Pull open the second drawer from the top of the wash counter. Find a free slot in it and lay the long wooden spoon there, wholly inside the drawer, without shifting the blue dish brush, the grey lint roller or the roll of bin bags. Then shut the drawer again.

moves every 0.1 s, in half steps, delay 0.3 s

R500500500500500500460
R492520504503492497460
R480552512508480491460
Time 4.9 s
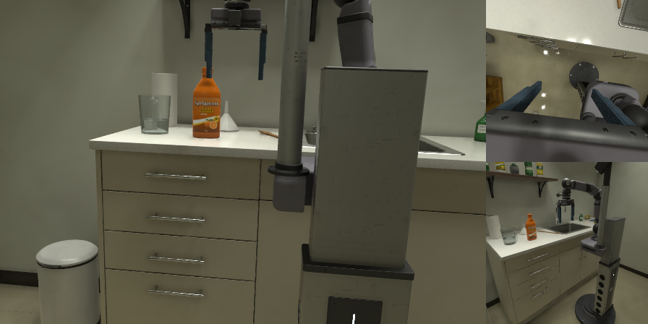C511 R496497524501600500599499488128e561444489

R470574517510474488460
R466582518512470486460
R466584518512470486477
R465584517512470486500
R463588519512472486500
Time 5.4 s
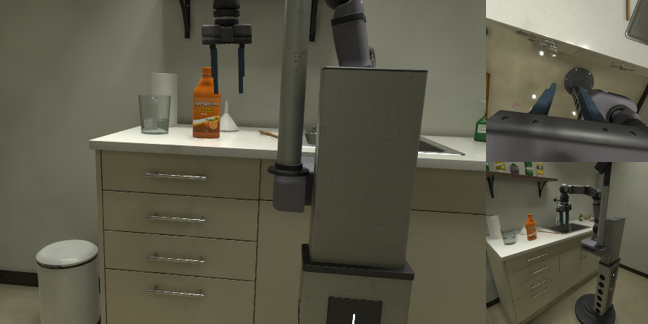C511 R491509527508599507600492503046e557445490

R461590522510472488500
R462592523510472488500
R461592525510470488500
R459592523512470489500
R460590526513470488500
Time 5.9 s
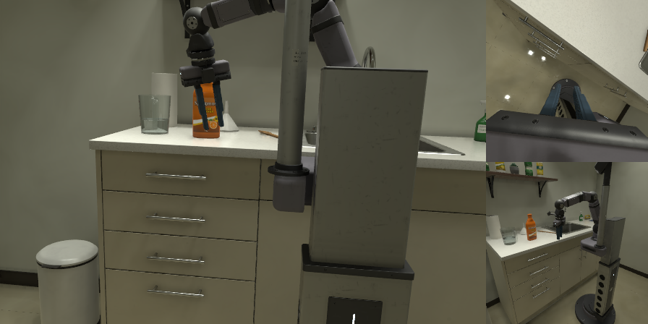C511 R481534532518596520593477529032e542449494

R461588527512470486500
R461586527510470488500
R464582527512468489500
R464580527513468488500
R464576527513468488500
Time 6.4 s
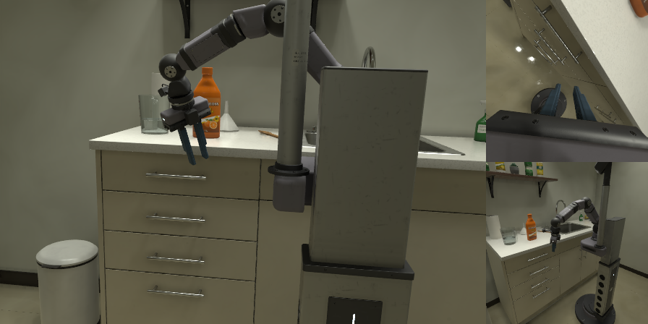C511 R471559539523591536577461551032e524460497

R467572527512470486500
R468568528512470486500
R469566531513468488500
R470564529513468488500
R471560531510470488500
